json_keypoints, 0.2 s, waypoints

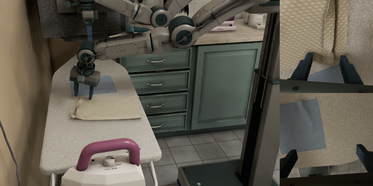R 724 -241 1084, 0 0 -100, 0 -100 0, 110. L 773 21 907, 13 -25 -96, 93 -31 21, 50. Camera 764 1209 1482, -17 -88 -44, -98 19 0
{"right": {"points": [724.4, -240.7, 1204.0, 724.2, -175.6, 1084.0, 724.2, -305.6, 1084.0]}, "left": {"points": [756.7, 51.1, 1021.6, 805.4, 10.1, 914.0, 740.2, 31.7, 899.2]}}

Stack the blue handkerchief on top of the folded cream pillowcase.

{"right": {"points": [721.3, -240.4, 1190.6, 727.9, -182.7, 1067.1, 713.7, -311.7, 1074.5]}, "left": {"points": [756.0, 50.9, 1028.6, 804.6, 9.9, 920.9, 739.4, 31.5, 906.2]}}
